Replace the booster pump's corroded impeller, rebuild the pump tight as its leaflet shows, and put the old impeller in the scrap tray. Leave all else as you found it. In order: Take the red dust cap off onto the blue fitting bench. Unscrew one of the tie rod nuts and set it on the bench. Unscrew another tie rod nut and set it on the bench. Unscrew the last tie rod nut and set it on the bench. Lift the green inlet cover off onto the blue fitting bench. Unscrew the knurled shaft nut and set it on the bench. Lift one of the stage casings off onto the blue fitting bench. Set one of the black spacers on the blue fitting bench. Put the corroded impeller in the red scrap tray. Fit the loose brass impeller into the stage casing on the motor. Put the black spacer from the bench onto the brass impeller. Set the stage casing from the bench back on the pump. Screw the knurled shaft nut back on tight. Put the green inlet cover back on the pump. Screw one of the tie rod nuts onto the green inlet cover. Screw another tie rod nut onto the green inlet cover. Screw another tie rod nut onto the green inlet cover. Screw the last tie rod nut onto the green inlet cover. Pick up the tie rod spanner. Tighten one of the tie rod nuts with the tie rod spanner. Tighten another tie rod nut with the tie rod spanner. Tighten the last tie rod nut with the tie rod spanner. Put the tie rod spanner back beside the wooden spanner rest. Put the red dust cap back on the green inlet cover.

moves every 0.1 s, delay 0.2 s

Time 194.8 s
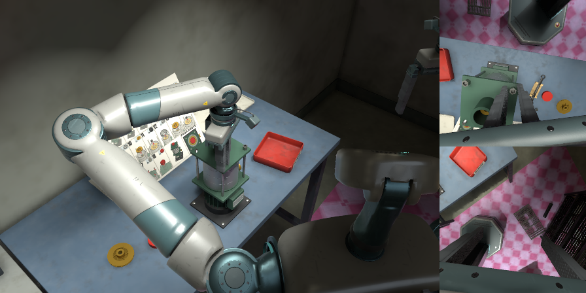C544 R635671464500600501599500515128e701630416 L501709445500600501434500425021e425648408

L500501499500582500500
L499501499500576501500e499516507
L500501499500567501479
L500500499500547501500
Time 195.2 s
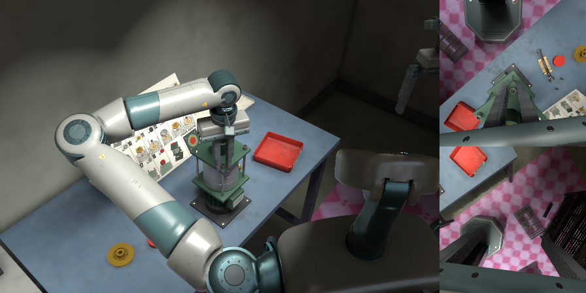C544 R635671464500600501599500515128e701630416 L501709445500600500401500489021e424654410

L500500499500528500500
hold
L500500499500502500500
L500500499500480500500
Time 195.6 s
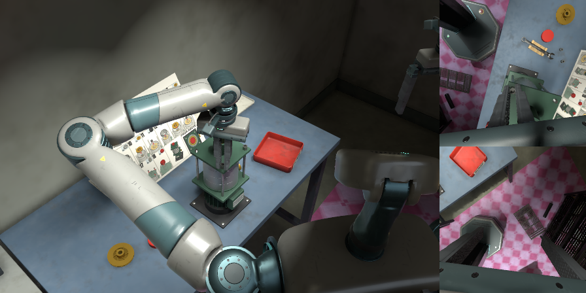C544 R635671464500600501599500515128e701630416 L501709445500600500404500530012e424656411

L500500499500456500500e500488495
L500500499500435500500
L500500499500424500500
L500500499500420499500e501481491
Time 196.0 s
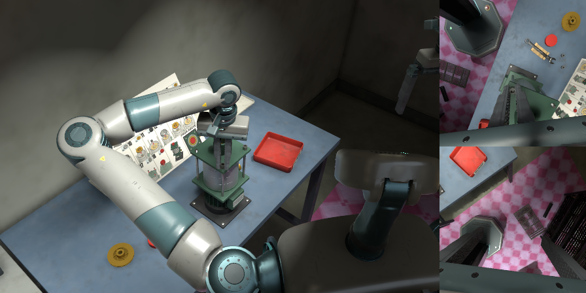C544 R635671464500600501599500515128e701630416 L501709445500600500400500497012e424654410

L500500499500418499500
L500500499500418499500
L500500499500418499500e503480491
L500500499500417499500
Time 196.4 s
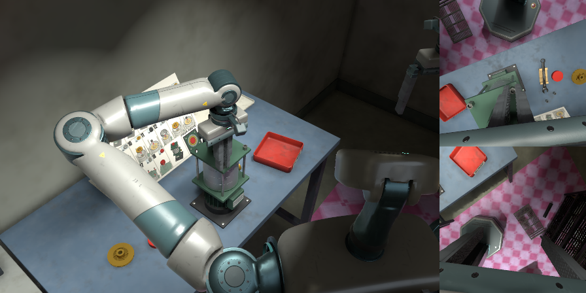C544 R635671464500600501599500515128e701630416 L500709445500600500444500417012e425649408

L501500499500416500500
L501500499501415500500e504479491
L501500499501414500500
L501500499501414500500e506476490
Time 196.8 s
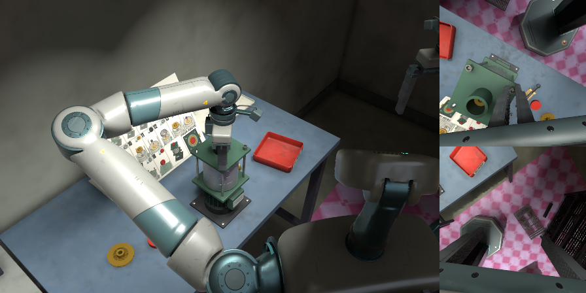C544 R635671464500600501599500515128e701630416 L500709445500600500527500404012e426643406

L500500499501413499500
L500500500501413499500e507475489
L500500500501413499500
L500500500500414499500e510474489
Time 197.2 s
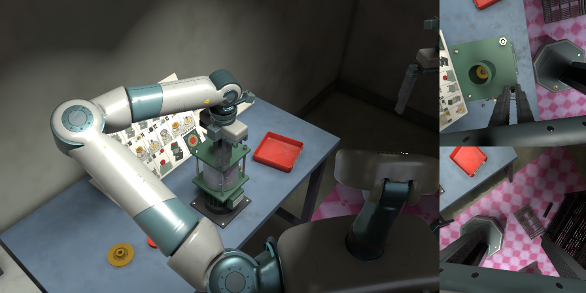C544 R635671464500600501599500515128e701630416 L501709445500600500592500461012e427636403

L500500500500414500500
L500500500500414500500
L500500500500413500500e513473489
L500500500500413500500
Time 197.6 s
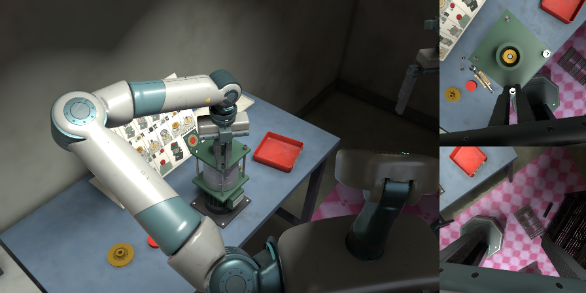C544 R635671464500600501599500515128e701630416 L501709445500600500588500547012e430629400

L500500500500413500500
L500500500501418500500e517471488
L500500499501426500500
L500500499501443500500
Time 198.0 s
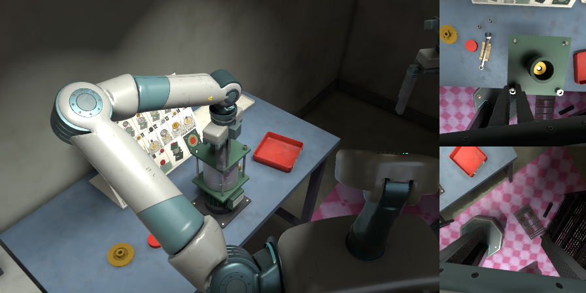C544 R635671464500600501599500515128e701630416 L501709445500600500529500596012e434621396

L500500499500464500500
hold
hold
hold
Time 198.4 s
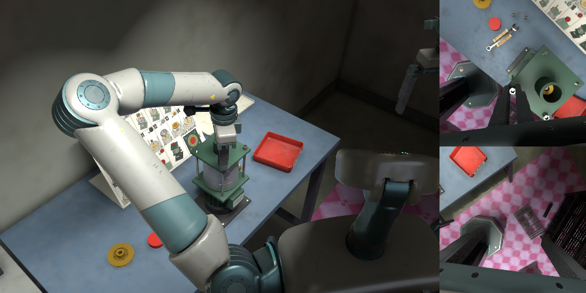C544 R635671464500600501599500515128e701630416 L501709445500600500480500598012e438616394

hold
hold
L500501499500500500510
L500501499500500500509
hold
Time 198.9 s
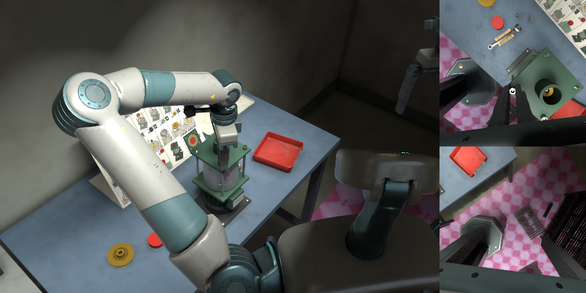C544 R635671464500600501599500515128e701630416 L501709445500600500479500598012e438615394

hold
L500500499500513500500
L500500499500537500500e492512504
L500500499500560500500
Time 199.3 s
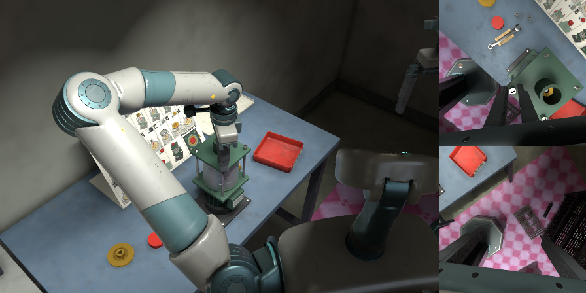C544 R635671464500600501599500515128e701630416 L501709445500600500484500599021e438616394

L499501499500576500500
L499501499501583500500e483528511
L499501499501585500500
L500501499501586500500
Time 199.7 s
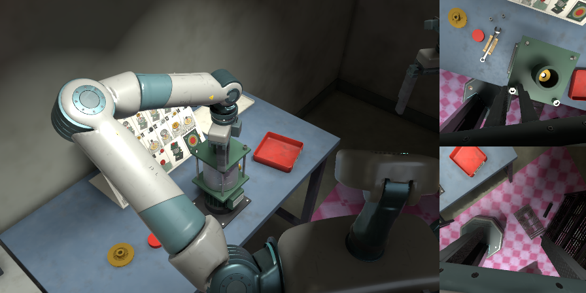C544 R635671464500600501599500515128e701630416 L501708445500600500546500589021e433623397

L500501499500586501500e488526512
L500501499500586501500
L500501499500586501500e491523510
L500501499500587500500
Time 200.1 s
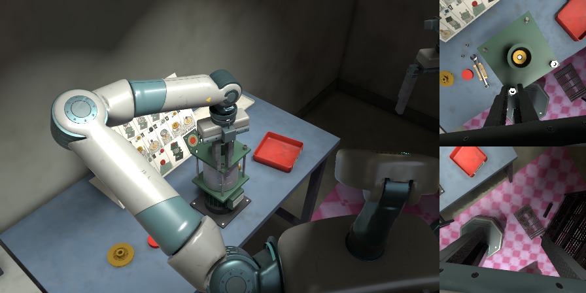C544 R635671464500600501599500515128e701630416 L501709445500600500598500520021e429631401

L500501499500587500500e493522509
L500501499500587500500
L500501499500586500500
L499501499500586501500e495520509
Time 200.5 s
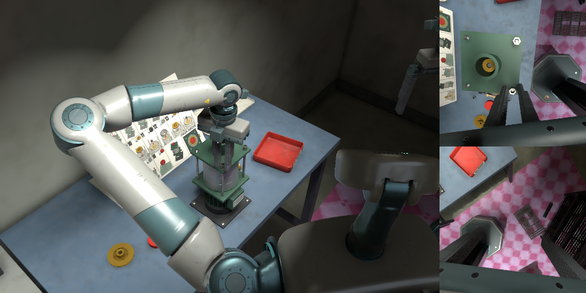C544 R635671464500600501599500515128e701630416 L501709445500600500576500436021e427638403

L499501499500586501500
L500500499500586501500
L500501499500585501500e497519509
L500501499500584500500
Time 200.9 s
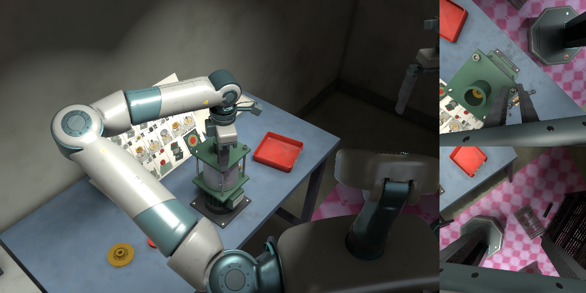C544 R635671464500600501599500515128e701630416 L501709445500600501487500401021e425644406

L500501499500583500500e499517508
L500501499500582501500
L500501499500582501500
L500501499500580501500e500516508
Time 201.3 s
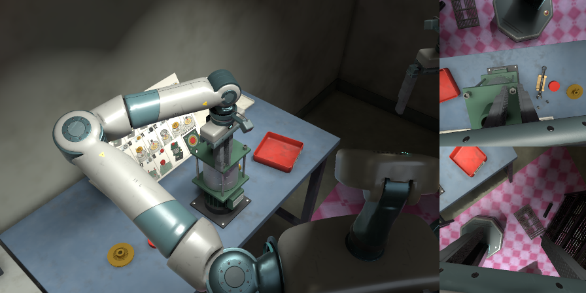C544 R635671464500600501599500515128e701630416 L501709445500600501422501437021e424650409

L500500499500574501500
L500500499500562501479
L500500499500542500500
hold
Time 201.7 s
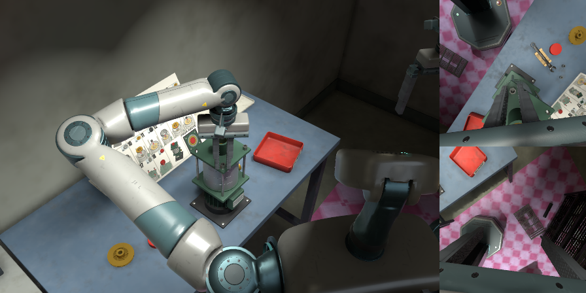C544 R635671464500600501599500515128e701630416 L501708445500600501401500517013e424655411

L500501499
L500501499500496500500
L500501499500472500500e501491497
L500501499500449500500
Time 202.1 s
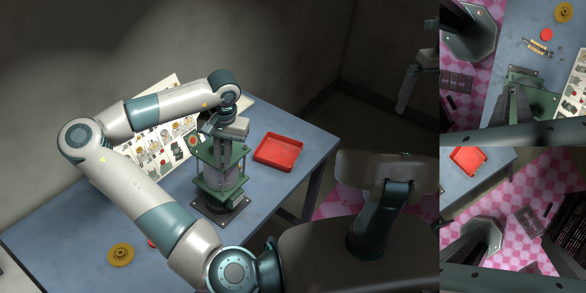C544 R635671464500600501599500515128e701630416 L501708445500600500404500528012e424656411

L500501499500431500500
L500501499500423499500e501482492
L500501499500419499500
L500501499500418499500
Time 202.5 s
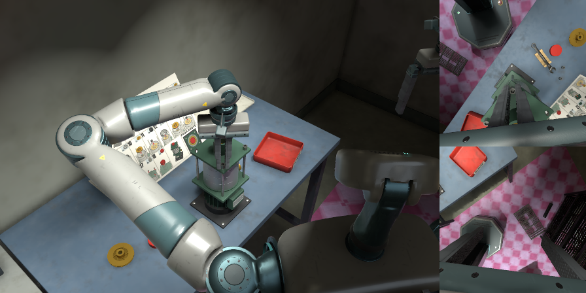C544 R635671464500600501599500515128e701630416 L501708445500600500404500471012e424652410

L500501499500418499500e502481491
L500501499500418499500
L500501499500417499500
L500501499500415499500e505479491
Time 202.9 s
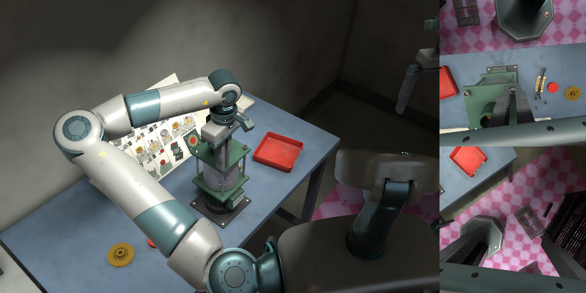C544 R635671464500600501599500515128e701630416 L501708445500600500468500405012e425647407

L500501499500414499500
L500501499501414500500
L500501499501414500500e505478490
L500501499501414500500
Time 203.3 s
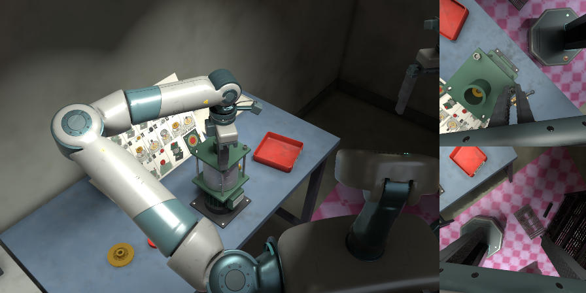C544 R635671464500600501599500515128e701630416 L501708445500600500553500415012e426641405

L500501500501413499500e507476489
L500501500500413499500
L500501500500413499500e510474489
L500501500500414500500
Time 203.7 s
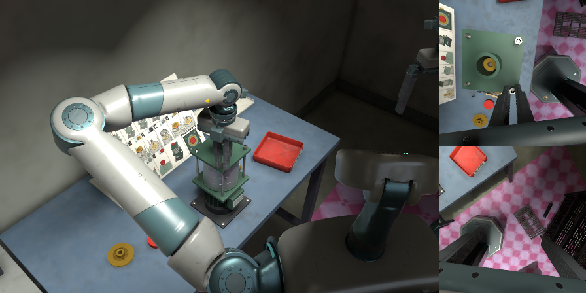C544 R635671464500600501599500515128e701630416 L501708445500600500599500489012e428634402

L500501500500414500500
L500501499500414500500e513473489
L500501499500413500500
L500501499500414500500
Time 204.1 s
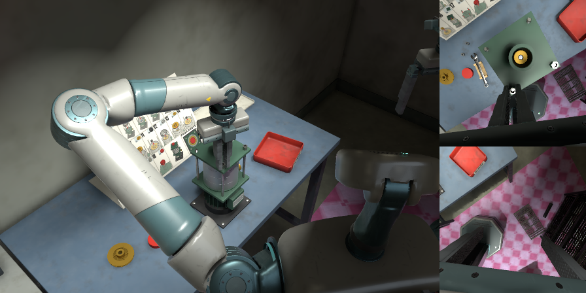C544 R635671464500600501599500515128e701630416 L501708445500600500571500571012e431627399

L500501499500420500500e517472488
L500501499500430500500
L500501499500449500500
hold
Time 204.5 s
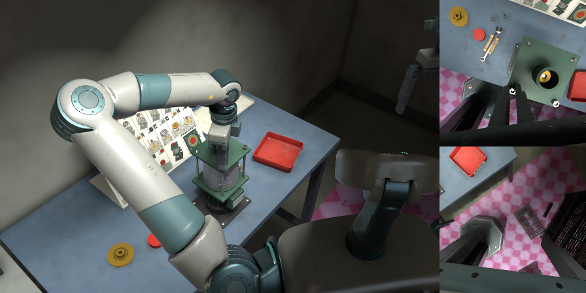C544 R635671464500600501599500515128e701630416 L501708445500600500505500600012e436618395

L500501499500486500500
hold
hold
hold
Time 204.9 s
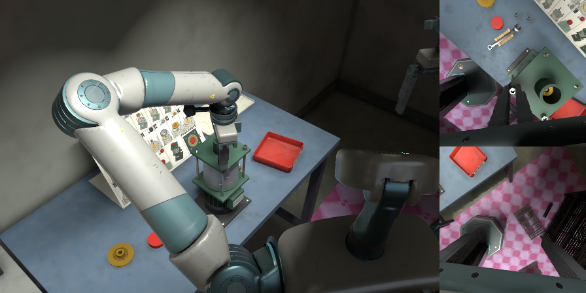C544 R635671464500600501599500515128e701630416 L501708445500600500479500598012e438616394

L500501499500500500510
L500501499500500500509
L500501499500502500500
L500501499501520500500
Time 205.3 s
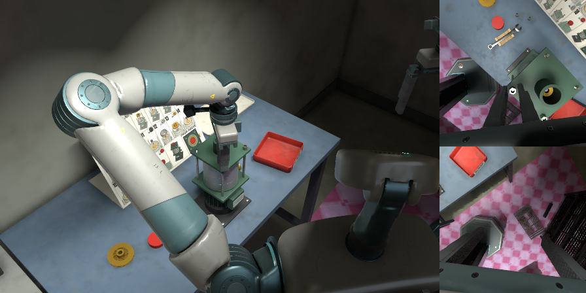C544 R635671464500600501599500515128e701630416 L501708445500600500479500598021e438615394

L500500499501544500500
L500501499500566500500e485523510
L499501499500579501500
L499501500500584501500
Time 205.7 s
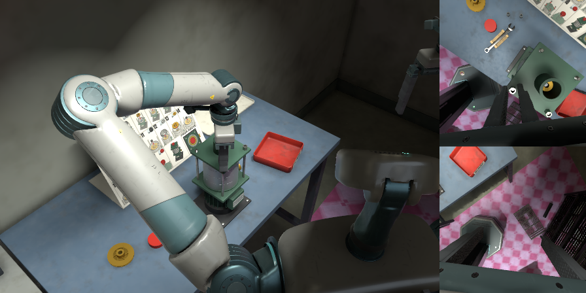C544 R635671464500600501599500515128e701630416 L501708445500600500521500598021e435619395

L500501499500586500500e486527512
L500500499500586500500
L500500499500586500500
L500501499500586500500e489525510
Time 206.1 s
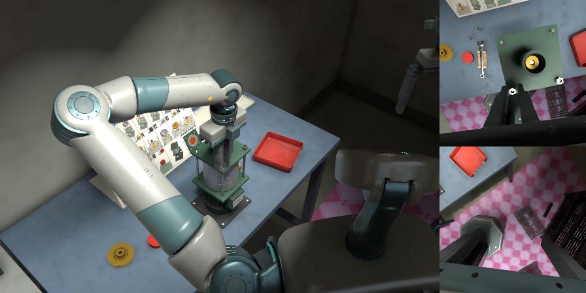C544 R635671464500600501599500515128e701630416 L501708445500600500589500545021e431627399

L500501499500586500500
L500501499500586500500
L500501499501587500500e494523510
L499501499501587500500
